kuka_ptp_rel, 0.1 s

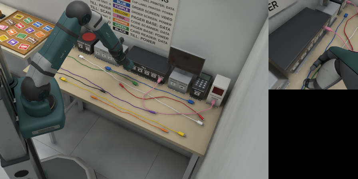R joints -26 40 111 5 80, 545 276 933, -5 63 -77, 69 -54 -49, 15, tips 15 26 124, 15 68 125, 6 43 74. Torso joints 711. Base. Camera 101 -826 2039, 29 61 -74, 93 -37 6

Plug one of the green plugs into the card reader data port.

PTP_REL {A1 0.25, A2 0.72, A3 -2.31, A4 5.32, A5 5.37}
GRIP(14.7)
